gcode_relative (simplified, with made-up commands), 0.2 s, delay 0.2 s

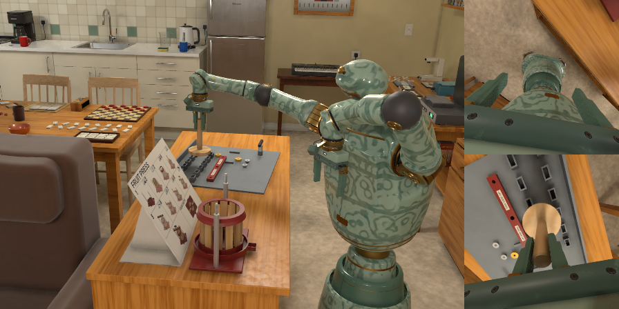R 387 -730 197, 1 -1 -100, 69 -72 1, 23. L 288 72 226, 0 0 -100, 0 -100 0, 110. Base. Camera 1166 1178 832, -41 -84 -35, -90 44 2

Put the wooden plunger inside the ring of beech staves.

T1 G91 G1 X0.0 Y0.0 Z0.0 A0.0 B0.0 C0.0 S0.0
M100 (base) 2.1 34.3 1.9
